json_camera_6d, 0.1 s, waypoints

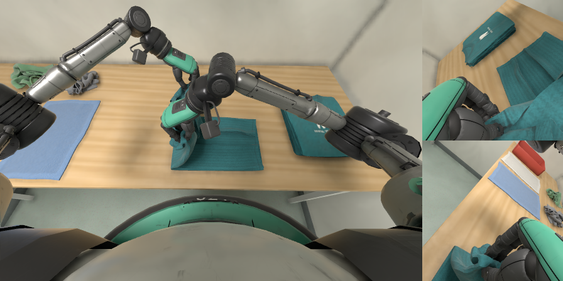R -86 -9 415, 0 50 87, -100 -1 0, 5, tips 14 33 125, 21 53 126, 4 53 126, -13 48 121, -27 49 109. L -80 -188 515, 1 48 88, -100 1 0, 1, tips 15 -37 125, 21 -53 126, 3 -52 125, -13 -47 122, -27 -49 109. Base. Head 0 57. Camera 1356, 0 -49 -87
{"right": {"position": [-0.086, -0.009, 0.415], "rotation": [-0.013, 0.869, -0.495, -1.000, -0.012, 0.005], "gripper": 0.005, "thumb": [0.014, 0.033, 0.125], "index": [0.021, 0.053, 0.126], "middle": [0.004, 0.053, 0.126], "ring": [-0.013, 0.048, 0.121], "little": [-0.027, 0.049, 0.109]}, "left": {"position": [-0.080, -0.188, 0.515], "rotation": [0.003, 0.876, -0.483, -1.000, 0.006, 0.005], "gripper": 0.001, "thumb": [0.015, -0.037, 0.125], "index": [0.021, -0.053, 0.126], "middle": [0.003, -0.052, 0.125], "ring": [-0.013, -0.047, 0.122], "little": [-0.027, -0.049, 0.109]}, "base": [0.000, 0.000, 0.000], "head": [0.001, 1.000]}

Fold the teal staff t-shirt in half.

{"right": {"position": [-0.084, -0.009, 0.414], "rotation": [-0.015, 0.869, -0.494, -1.000, -0.012, 0.010], "gripper": 0.000, "thumb": [0.016, 0.049, 0.120], "index": [0.020, 0.043, 0.123], "middle": [0.004, 0.048, 0.124], "ring": [-0.013, 0.048, 0.122], "little": [-0.028, 0.050, 0.109]}, "left": {"position": [-0.078, -0.188, 0.515], "rotation": [0.001, 0.876, -0.483, -1.000, 0.000, -0.003], "gripper": 0.000, "thumb": [0.016, -0.054, 0.120], "index": [0.020, -0.045, 0.123], "middle": [0.004, -0.049, 0.123], "ring": [-0.013, -0.048, 0.122], "little": [-0.027, -0.049, 0.109]}, "base": [0.000, -0.001, -0.001], "head": [0.001, 0.993]}
